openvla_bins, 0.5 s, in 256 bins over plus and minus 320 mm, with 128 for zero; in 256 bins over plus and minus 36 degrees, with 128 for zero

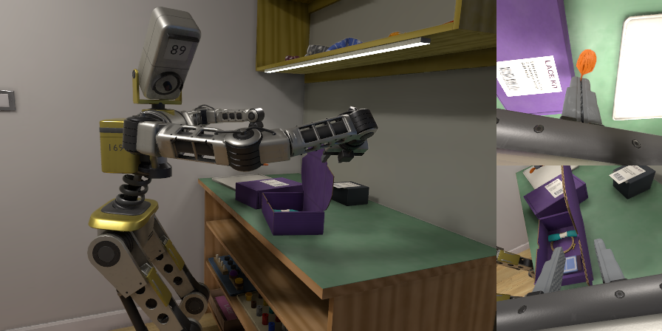R 250 -21 1037, -12 37 92, 99 3 12, 40. L 44 -12 1545, 6 97 22, -22 -20 95, 0. Base. Camera 400, 2 -99 -17

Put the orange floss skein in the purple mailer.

128 128 128 128 128 128 93 142 137 73 128 140 122 2 128 128 128
